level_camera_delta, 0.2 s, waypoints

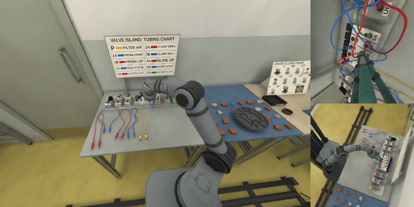R -47 560 642, -6 81 58, 90 30 -31, 14. Base. Head -5 44. Camera 635, 0 69 72, 100 0 0

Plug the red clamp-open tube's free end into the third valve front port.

R500499501500500500513 B500500500
